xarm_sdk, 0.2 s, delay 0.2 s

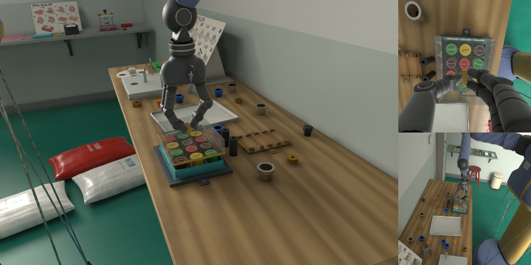R 500 -304 115, 0 0 -100, -95 31 0, 9, tips 0 -16 176, 15 15 178, -15 15 178. Camera 92 -931 460, 52 73 -45, 80 -60 -4
arm.set_servo_cartesian([499.5, -304.1, 114.8, -179.9, 0.0, -108.0])
arm.set_gripper_position(49)
arm.move_thumb(0.0, -16.4, 176.1)
arm.move_index(15.2, 14.6, 177.8)
arm.move_middle(-15.2, 15.0, 177.6)

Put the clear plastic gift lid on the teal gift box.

arm.set_servo_cartesian([499.3, -303.8, 111.5, -179.9, 0.0, -108.0])
arm.set_gripper_position(0)
arm.move_thumb(0.0, -3.4, 170.6)
arm.move_index(15.2, 4.6, 174.1)
arm.move_middle(-15.2, 4.4, 173.7)
